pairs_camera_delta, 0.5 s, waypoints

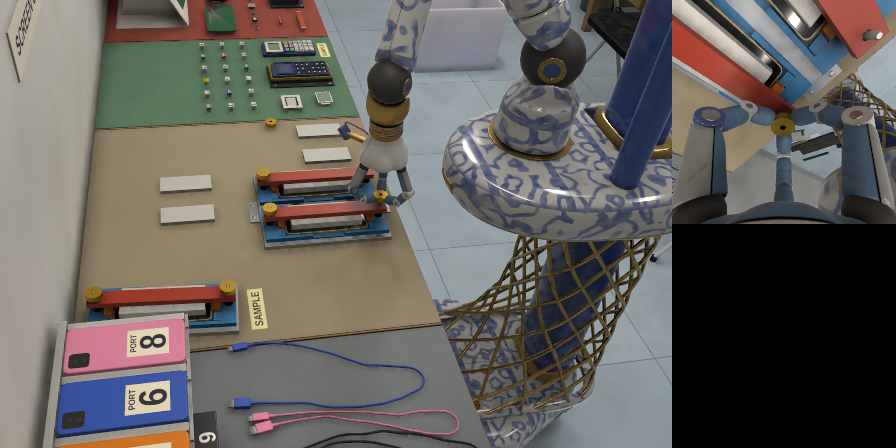R 85 -46 1330, -2 76 65, 92 -23 30, 21, tips 0 -19 132, 16 8 131, -16 9 131. Base. Camera 892, 7 -75 -66

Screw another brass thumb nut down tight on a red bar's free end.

position x=+0 y=+5 z=+4 grip=-15 thumb thumb_x=+0 thumb_y=+3 thumb_z=-1 index index_x=-5 index_y=-2 index_z=-2 middle middle_x=+4 middle_y=-3 middle_z=-2 | base forward=+0 left=+0 turn_left=+0.0
